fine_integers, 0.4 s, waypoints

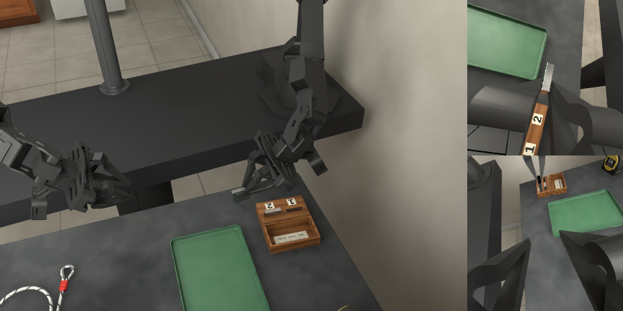R 375 -53 161, 5 72 -69, 100 -5 1, 40. L 397 179 95, -8 -61 -79, -99 10 2, 8. Camera 1028 -60 766, -72 24 -65, 35 94 -4
37499,-5336,16147,-17910,-17129,-7843,4005,39742,17899,9541,17408,-19081,5680,831

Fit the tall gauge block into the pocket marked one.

37323,-7066,16979,-18002,-17066,-7837,3988,41524,26290,9186,17468,-19733,4351,404
